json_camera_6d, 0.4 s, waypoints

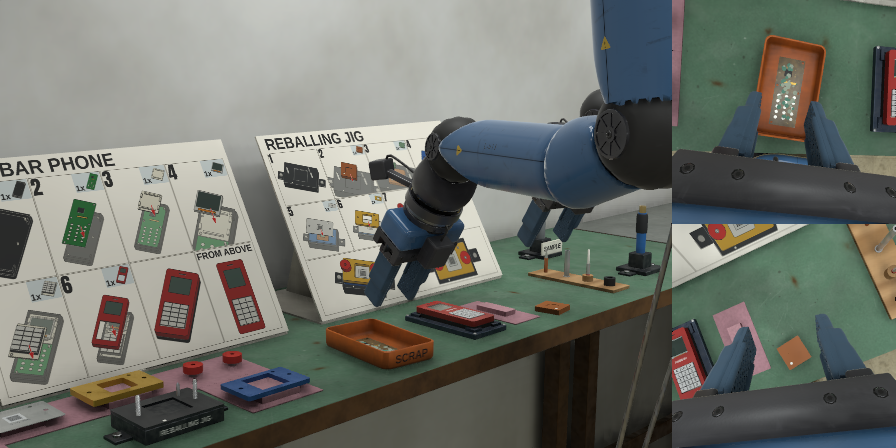R 319 14 1489, -26 74 62, 87 -10 48, 60. L 72 83 1244, -31 76 58, 80 -11 58, 44. Base. Camera 406, 0 -98 -18
{"right": {"position": [0.319, 0.014, 1.489], "rotation": [-0.413, -0.666, 0.621, 0.874, -0.097, 0.477], "gripper": 0.060}, "left": {"position": [0.072, 0.083, 1.244], "rotation": [-0.506, -0.646, 0.572, 0.804, -0.113, 0.584], "gripper": 0.044}, "base": [0.000, 0.000, 0.000]}

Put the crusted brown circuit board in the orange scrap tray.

{"right": {"position": [0.319, 0.014, 1.489], "rotation": [-0.412, -0.666, 0.622, 0.874, -0.096, 0.477], "gripper": 0.060}, "left": {"position": [0.085, 0.074, 1.212], "rotation": [-0.506, -0.645, 0.573, 0.804, -0.111, 0.585], "gripper": 0.044}, "base": [0.000, 0.000, 0.000]}
